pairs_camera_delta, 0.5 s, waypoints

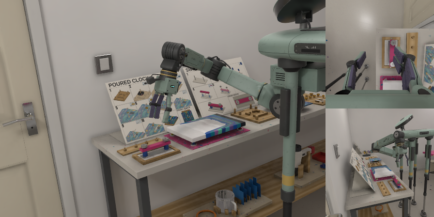R -12 30 1258, -21 97 9, -52 -19 83, 72. Base. Camera 539, -9 -96 -26

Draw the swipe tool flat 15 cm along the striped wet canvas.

position x=+3 y=-8 z=-8 rotation rx=-0.2 ry=+0.5 rz=-0.3 grip=+7 | base forward=+0 left=+0 turn_left=+0.0
